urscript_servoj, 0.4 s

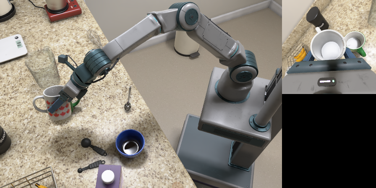R joints -13 45 48 68 123 -38 68, 669 473 168, 59 43 -68, 19 -90 -40, 82. Torso joints 454. Camera 212 889 921, 20 -58 -79, -94 -33 0
servoj([-0.2296, 0.7797, 0.8409, 1.1806, 2.1387, -0.6705, 1.1933])
rq_move(65)
set_torso([0.454])

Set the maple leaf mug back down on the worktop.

servoj([-0.2238, 0.5869, 0.8205, 1.5055, 2.0489, -0.5689, 1.2992])
rq_move(89)
